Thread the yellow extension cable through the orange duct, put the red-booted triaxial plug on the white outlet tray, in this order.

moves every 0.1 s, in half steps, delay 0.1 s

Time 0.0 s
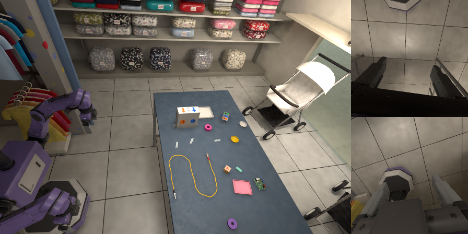C547 R409733301500600500506500400094e336710274 L397712417500600500494500600094e326701426

hold
R500498500 L500498500
R500492500e500492500 L500492500e500492500
R500484500e500484500 L500484500e500484500
R500476500e500474500 L500474500e499474502
R499468502e500466500 L499466502e500466500
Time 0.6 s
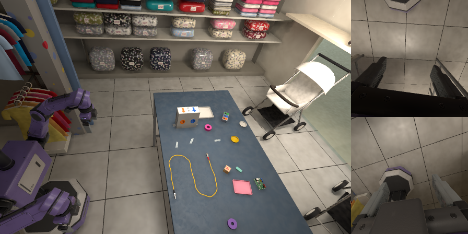C547 R409732301500600500506500400094e336708274 L397710417500600500494500600094e327699426

R499458502e500458500 L500458500e500458500
R499450502e500452500 L500450500e501452498
R500442500e500446503 L500442500e506452500
R500434500e501444508 L500434500e507452495
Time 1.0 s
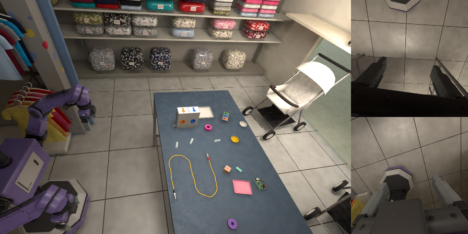C547 R409726302500600500506500400094e336702274 L397704417500600500494500600094e327693426

R500436500e500442506 L500436500e505448497
R500438500e500442503 L500440500e503446497
R500442500e499444502 L500442500e500444500
R500444500e500444500 L500444500e500444500
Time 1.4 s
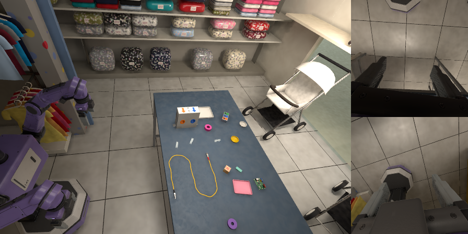C547 R409713302500600500506500400094e336690275 L397692417500600500494500600094e328682426

R500446500e500446500 L500444500e500444500
R500446500e498446499 L500444500e500446500
R500444500e500446500 L500444500e500446500
R498444499e500444500 L500442500e500446500
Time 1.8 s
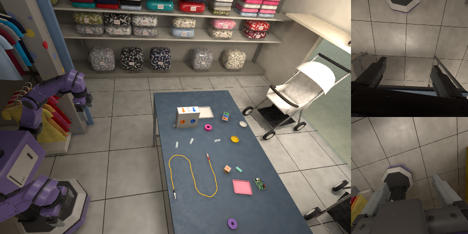C547 R409704302500600500506500400094e336680275 L397682417500600500494500600094e328672426

R500442500e499444502 L500442500e500444500
R500442500e499444502 L500440500e500444500
R500440500e500444503 L500440500e498444499
R500442500e499444502 L500440500e498444499
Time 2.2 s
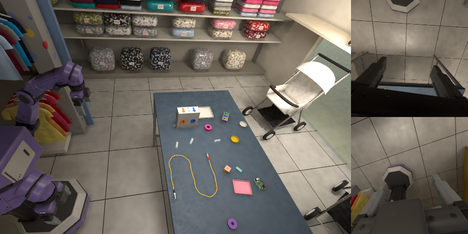C547 R409695301500600500506500400094e336673275 L397674417500600500494500600094e328665426

R500444500e498444499 L500444500e500444500
R500444500e500444500 L500444500e500444503
R500444500e500444500 L500444500e502444501
R500442500e500444500 L500442500e500444500
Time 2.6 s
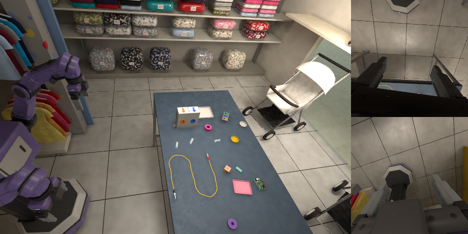C547 R409685301500600500506500400094e336663275 L397664417500600500494500600094e328655426

R499442502e500444500 L500442500e500444500
R499444502e500444500 L500442500e500444500
R500442500e499444502 L500440500e498444499
R500442500e499444502 L500442500e500444500
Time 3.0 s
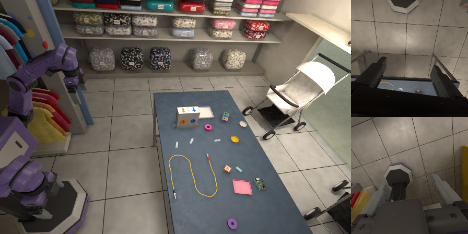C547 R409674302500600500506500400094e336650275 L397652417500600500494500600094e328643426

R500440500e499444502 L500442500e500444500
R498442499e499444502 L500442500e500444500
R500444500e500444500 L500442500e500444500
R500444500e500444500 L500442500e500444500
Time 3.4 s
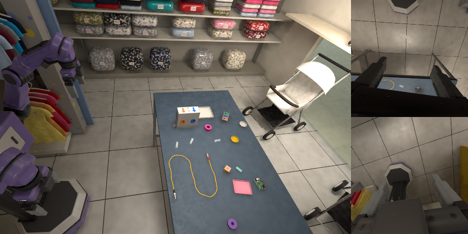C547 R409664301500600500506500400094e336640275 L397643417500600500494500600094e328633426

R500444500e500444500 L500442500e500444503
R500442500e499444502 L500442500e500444500
R500442500e500444500 L500442500e500444500
R499446502e500446497 L500446500e499444502
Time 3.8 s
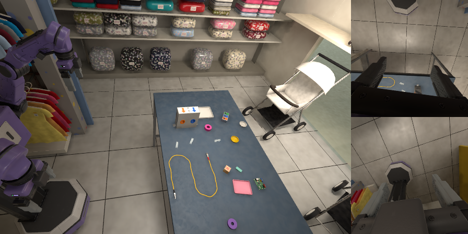C547 R409656301500600500506500400094e336633275 L397634417500600500494500600094e328625426

R499454502e498448493 L500454500e493442505
R498464499e498456493 L500464500e490448505
R498472499e500466494 L500472500e493460502
R500480500e500480497 L499480502e497478500
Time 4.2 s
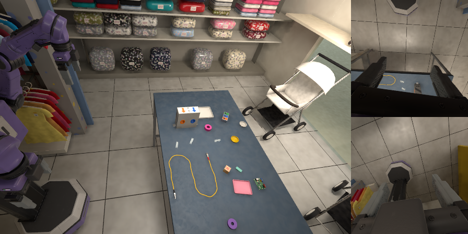C547 R409647301500600500506500400094e336622274 L397625417500600500494500600094e327614426

Le500490500
hold
hold
hold
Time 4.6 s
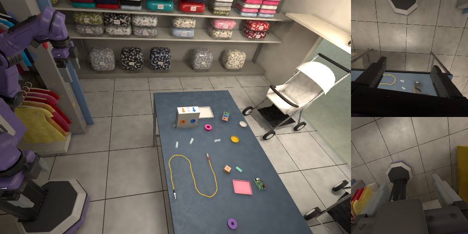C547 R409645301500600500506500400094e336621274 L397623417500600500494500600094e326612426

hold
hold
B505500503
B514500509
B526500517
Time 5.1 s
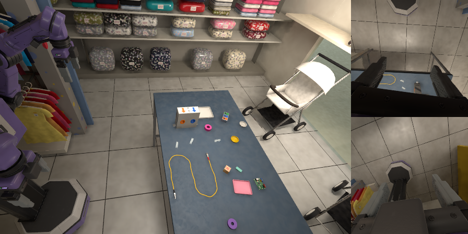C547 R409645302500600500506500400094e337621274 L397623417500600500494500600094e327612426

B536501524
B546501530
B554502534
R505500504 B561502537
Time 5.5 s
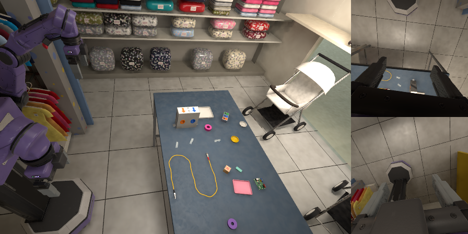C547 R430645313500600500513500401094e364621281 L409623427500600500487500599094e341612432

L500500503 B565502541
B569503543
B571503546
B572503545
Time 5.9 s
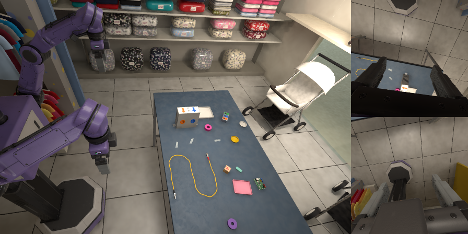C547 R458645331500600500524500403094e391621292 L425623442500600500476500597094e354612440

B571503543
R499500502 B567503543
B562502539
B555502534
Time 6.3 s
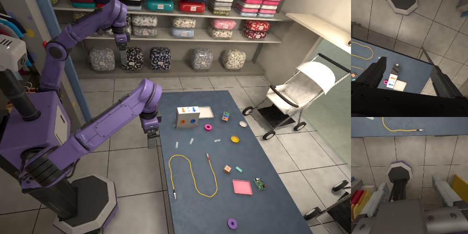C547 R494645362500600500537500407094e436621315 L446623467500600500463500593094e377612455

B548502530
B539501525
B529501516
R494496495 B517501510
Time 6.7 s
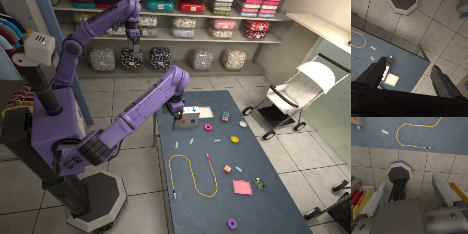C547 R512645381500600500545500410094e456621328 L455624483500600500455500589094e387612464

L494496492 B508501504
B506500494
R492496493 B511500482
B520500469
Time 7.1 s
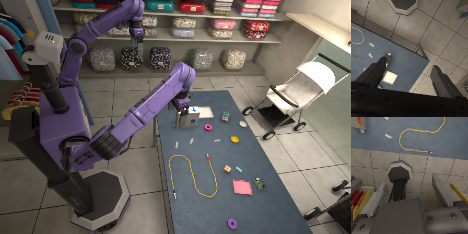C547 R514644383500600500545500411094e459621329 L458623484500600500455500589094e391612465

R510506501 L513504503 B529499456
B537499444
R510504498 L514504499 B543498434
B548497427
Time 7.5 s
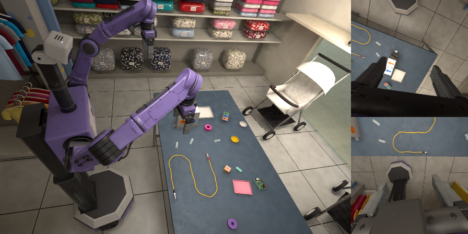C547 R522645372500600500535500406094e461621324 L477623479500600500465500594094e407613467

R498498493 B552496420
B555496418
B556496416
B555496417
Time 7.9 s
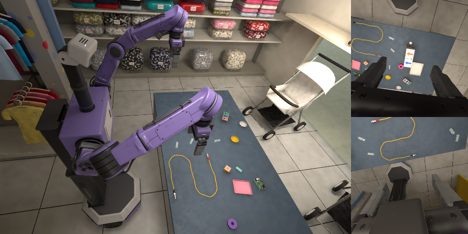C547 R535645343500600500512500401094e465621311 L517623458500600500488500599094e452613463

L501500498 B553496419
B551496424
B547496430
B541497440
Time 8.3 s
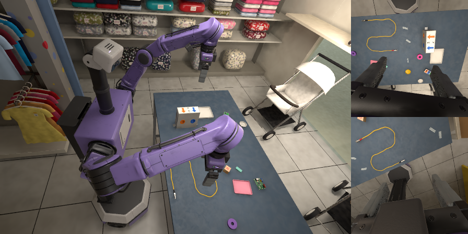C547 R542645315500600500489500401094e465621299 L550623431500600500511500599094e485613451

L496498502 B533498452
R496498505 B526498464
B518499475
R495496506 B509499488
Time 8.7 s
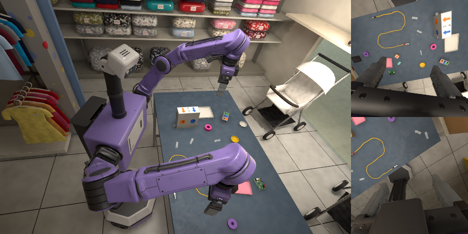C547 R542645299500600500477500403094e464621294 L565623413500600500523500597094e499613443

R498496506 L495498506
hold
hold
hold
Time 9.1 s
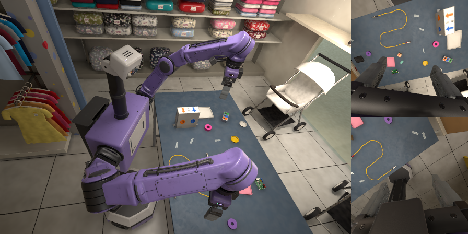C547 R542645297500600500475500403094e464621294 L566623410500600500525500597094e502613441

hold
hold
hold
hold
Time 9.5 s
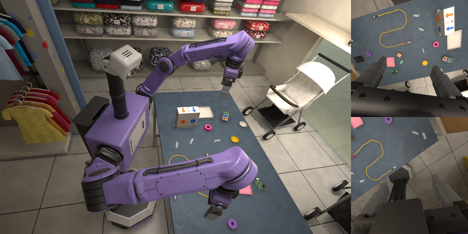C547 R542645297500600500475500403094e464621294 L567623410500600500525500597094e502613441

hold
hold
hold
R500508503500496500466 L503512497500512500466 B500500500
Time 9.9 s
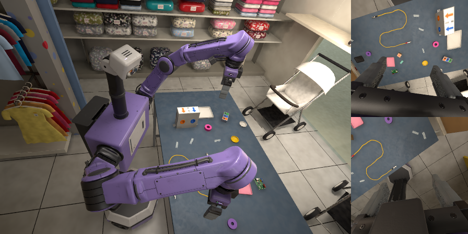C547 R542645297500600500475500403094e464621294 L567623410500600500525500597094e502613441

R496516507500490500500 L504524493500524500500
R495526512500484500500 L508544488500544500500
R493532515500480500500 L509558484500558500500
R493542518500476500500 L513568482500570500500
